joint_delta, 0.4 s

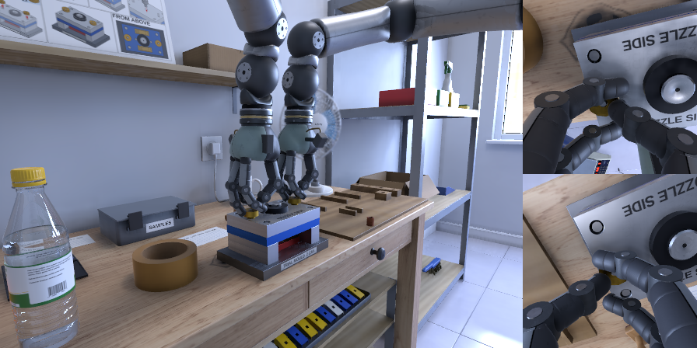R joints 100 13 -109 95 -70 7 99, 515 -17 878, 3 4 -100, 30 95 5, 15, tips 0 -8 141, 23 -5 143, 0 24 149, -23 -1 143. L joints 113 19 -127 105 -58 12 -115, 508 114 875, 2 4 -100, -30 -95 -4, 15, tips 0 8 140, 23 6 140, 0 -25 149, -23 6 140. Torso joints 701. Base. Camera 116 492 1017, 69 -70 -15, -71 -70 -2

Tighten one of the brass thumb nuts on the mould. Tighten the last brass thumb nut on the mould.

R485506512507494485584485t500506498i500501500m500480494r500502500 L505500488506513497417485t500488495i500498501m500527492r500498501 T499 B500500500
